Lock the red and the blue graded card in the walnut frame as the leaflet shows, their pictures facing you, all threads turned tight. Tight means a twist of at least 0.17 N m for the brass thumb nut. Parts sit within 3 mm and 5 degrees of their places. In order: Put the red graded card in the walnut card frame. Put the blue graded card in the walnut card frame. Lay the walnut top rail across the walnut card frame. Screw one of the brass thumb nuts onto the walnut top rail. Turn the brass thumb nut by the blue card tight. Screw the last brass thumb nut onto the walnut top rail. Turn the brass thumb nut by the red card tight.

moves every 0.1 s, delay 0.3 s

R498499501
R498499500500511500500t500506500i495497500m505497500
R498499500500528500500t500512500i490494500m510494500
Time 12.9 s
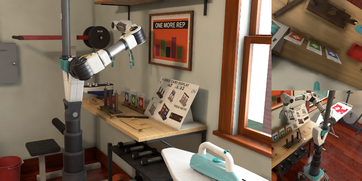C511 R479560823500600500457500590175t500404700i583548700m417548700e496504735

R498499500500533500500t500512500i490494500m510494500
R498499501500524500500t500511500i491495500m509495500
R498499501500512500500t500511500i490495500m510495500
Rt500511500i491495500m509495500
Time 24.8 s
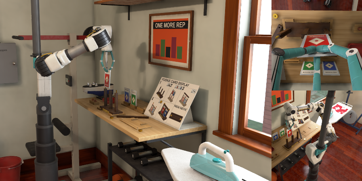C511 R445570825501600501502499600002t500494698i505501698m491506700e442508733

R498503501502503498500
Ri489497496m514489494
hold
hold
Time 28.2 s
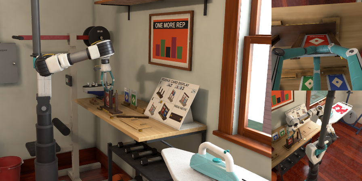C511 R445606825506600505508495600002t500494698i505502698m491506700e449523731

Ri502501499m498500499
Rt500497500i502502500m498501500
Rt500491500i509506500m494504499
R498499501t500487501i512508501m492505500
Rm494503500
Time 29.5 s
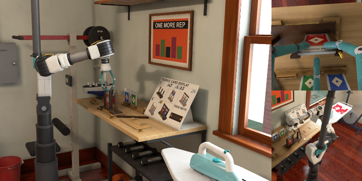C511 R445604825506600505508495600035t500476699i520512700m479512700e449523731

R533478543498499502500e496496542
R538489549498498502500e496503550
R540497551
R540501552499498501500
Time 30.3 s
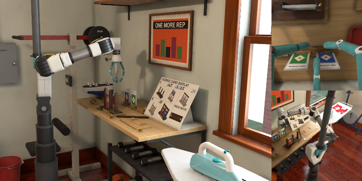C511 R463591847502600502505498600035t500476699i521512699m479512700e446520753

R524503532500499500500
R516502522
R509500512500500499500
hold
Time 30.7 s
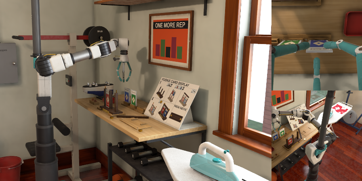C511 R475593862499600500503500600035t500476699i521512699m479512700e441526774

hold
hold
hold
R498500500m501499500
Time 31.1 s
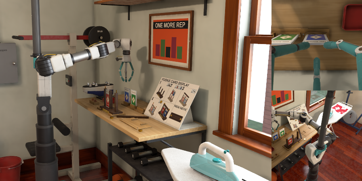C511 R479593866500600500503500600035t500476699i521512699m479512700e436529784

R499507500i499500500e500503503
R500516500t500505499i494497499m507496498e501506503
R500527500t500502500i499499500m502499500
R500534500i498499500m502499500
R499536500t500505499i494496498m507496498
R499533500t500501500i499500500m501499500
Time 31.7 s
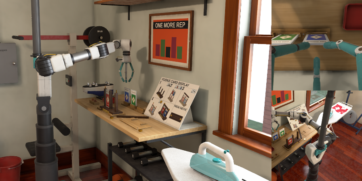C511 R479595866500600500503500600031t500477699i519511699m481511699e436530784

R499526500t500504499i495497499m505497499
R498519500t500498501i503502502m496503502
R498511500
hold
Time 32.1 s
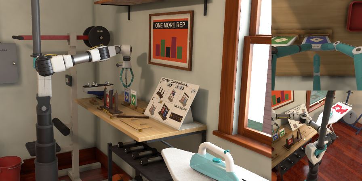C511 R480606866500600500503500600020t500482698i514508698m487507698e438535783

hold
hold
hold
Rt500505500i495497500m505497500
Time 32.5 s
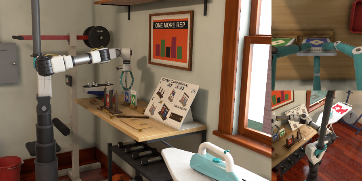C511 R480611866500600500503500600026t500480699i516510700m484510700e439538782

hold
Rt500505500i495497500m505497500
Rt500505500i495497500m505497500
Rt500505500i495497500m505497500
Rt500505500i495497500m505497500
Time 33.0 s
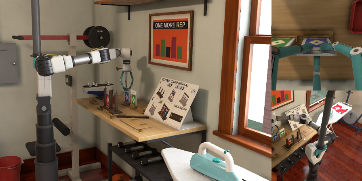C511 R480611866500600500503500600016t500485699i512507700m488508700e439538782

Rt500501500i494497499m501499499
Rt500499500i494497499
Rt500504499i495498498m507496497
Rt500508498i491496496m513493496
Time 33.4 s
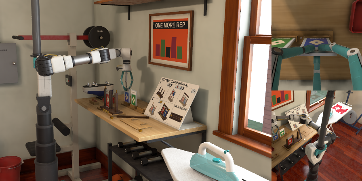C511 R480611866500600500503500600008t500490700i508504700m491506701e439538782

Rt500512496i486493493m518490493
hold
R498494500i487495494
R498485500
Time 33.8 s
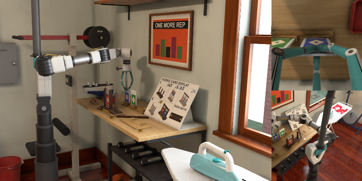C511 R480611866500600500503500600003t500492699i506501699m491505700e439538782

R498471497e497485501
R496457491i487496495e499476495
R494449479e505470478
R490450464e513469459
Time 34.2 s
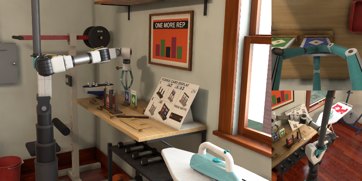C511 R480609866500600500503500600002t500493699i505501699m491505700e439537782

R488455450e517470443
R486460441m516488493e517472435
R485464437
R484466436
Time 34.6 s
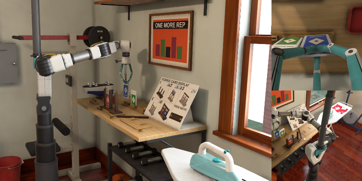C511 R478594859500600500503500600002t500493699i505501699m491506700e441528775

R484468436
R484468436e502483436
R482469437i487497495m517489492e498483438
R479469437e494484438
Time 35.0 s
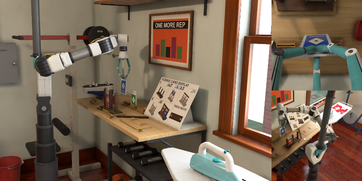C511 R474583838501600501503499600002t500493699i505501699m491505700e445520753

R474474441
R467481448
R465488459
R468494472t500508497i487498496m517488492
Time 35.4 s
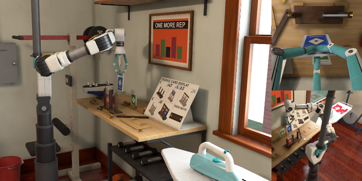C511 R468573818501600501503499600002t500493699i505501699m491505700e445514732

R476497484
R486499493
hold
hold
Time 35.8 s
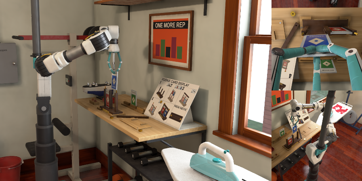C511 R458570805501600501503499600002t500493699i505501699m491505700e442512716

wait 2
R498502501501501499500
R498505501502502497500i486499495m517487492
R498507500503503496500
R498506500504503496500
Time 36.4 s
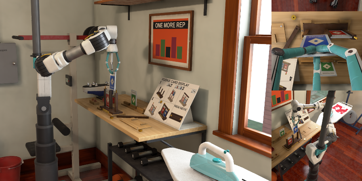C511 R456570803500600500503500600002t500493699i505501699m491505700e442511714

R499504500
hold
hold
hold
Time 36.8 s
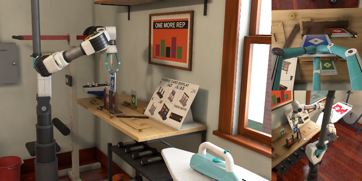C511 R456572804503600503506497600002t500493699i505501699m491505700e442512712

R498499501
hold
R498499501500499499500
R498499502500498498500i487500496m518488491
R498499502500497498500e498498497
hold
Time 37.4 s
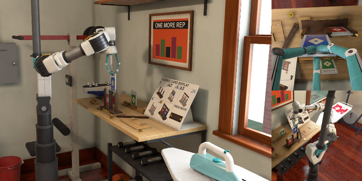C511 R456573803504600505506495600002t500493699i505501699m491505700e442513711

hold
hold
hold
hold
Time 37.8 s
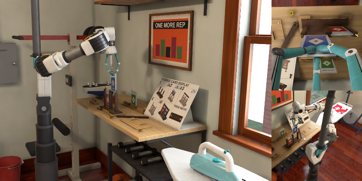C511 R456573804506600505504495600002t500493699i505501699m491505700e441512710

hold
R498500500
R499502500
R499504500
R499506501
R498508501
R498509501
